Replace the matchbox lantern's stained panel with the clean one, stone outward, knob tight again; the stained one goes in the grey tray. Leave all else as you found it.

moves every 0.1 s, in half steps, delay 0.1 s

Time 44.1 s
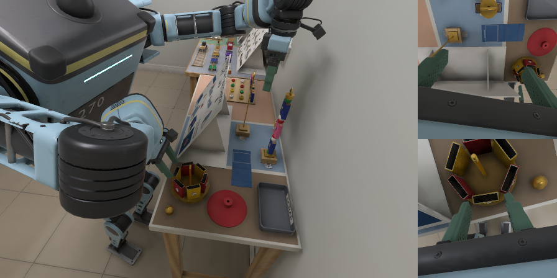C542 R480636358542591491479500402050e473554294 L550572394500600499463499407110e525550459

R501536502500504500500
R500528500
R498516501
hold
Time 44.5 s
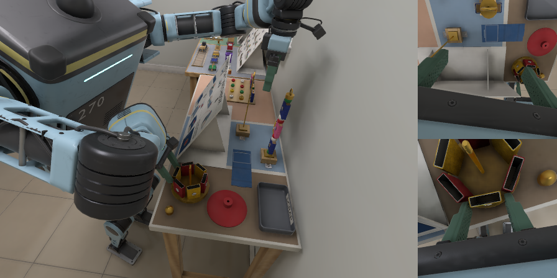C542 R480642358541590490477500403050e474559296 L550572394500600499463499407110e525550459

R500500500
R500500500500500500491
hold
R500500500
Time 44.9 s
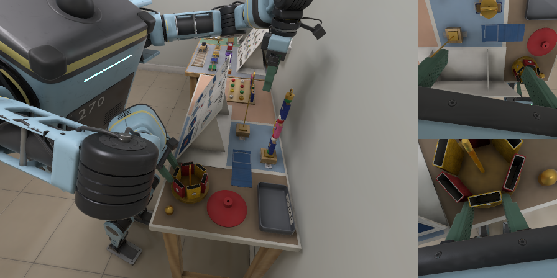C542 R480642358541590490477500403042e474559296 L550572394500600499463499407110e525550459

hold
hold
hold
R500490500
R500480500
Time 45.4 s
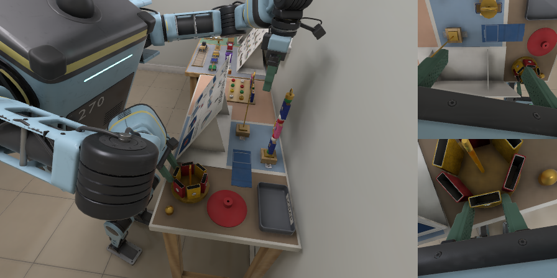C542 R480641358541591490477500403041e474559296 L550572394500600499463499407110e525550459

R500476500
R500476500
R500478500
R500478500
